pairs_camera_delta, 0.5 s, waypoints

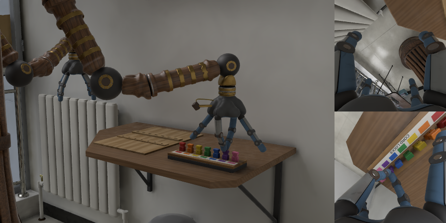R 206 120 1415, 0 99 17, 62 -13 77, 0, tips 0 -10 180, 141 0 163, 1 5 178, -141 0 162. L -455 -79 2001, 0 99 17, 88 8 -47, 195, tips 0 110 179, 110 0 179, 0 -110 179, -110 0 179. Camera 432, 0 -99 -17

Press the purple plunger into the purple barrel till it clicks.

R: position x=-1 y=+18 z=+4 rotation rx=-0.1 ry=+0.1 rz=-0.1 grip=+1 thumb thumb_x=+0 thumb_y=+5 thumb_z=-3 index index_x=+0 index_y=+0 index_z=+0 middle middle_x=-1 middle_y=-3 middle_z=-1 ring ring_x=+0 ring_y=+0 ring_z=-1 | L: position x=-1 y=+0 z=+1
